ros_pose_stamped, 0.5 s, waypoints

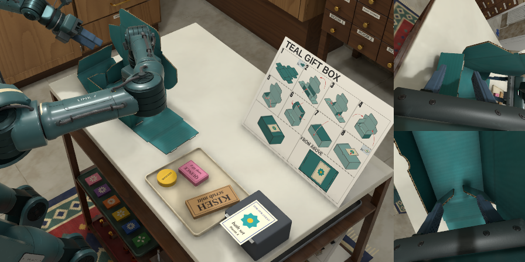R 505 -117 80, 1 1 -100, 100 0 1, 68. L 521 137 132, 56 -51 -65, -2 -80 61, 53. Base. Camera -211 -1088 1108, 49 52 -70, 72 -70 -1
right_pose: {position: {x: 0.5055, y: -0.1171, z: 0.0799}, orientation: {x: -0.706, y: -0.708, z: -0.007, w: 0.002}}
right_gripper: {position: 0.0683}
left_pose: {position: {x: 0.5205, y: 0.1370, z: 0.1324}, orientation: {x: 0.905, y: 0.086, z: 0.282, w: 0.308}}
left_gripper: {position: 0.0530}
base: {forward: 0.0000, left: 0.0000, turn_left: 0.000}

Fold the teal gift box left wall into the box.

right_pose: {position: {x: 0.5057, y: -0.1278, z: 0.0676}, orientation: {x: -0.707, y: -0.707, z: 0.005, w: -0.001}}
right_gripper: {position: 0.0688}
left_pose: {position: {x: 0.5228, y: 0.1934, z: 0.0878}, orientation: {x: 0.894, y: 0.095, z: 0.279, w: 0.337}}
left_gripper: {position: 0.0500}
base: {forward: -0.0001, left: -0.0002, turn_left: 0.000}
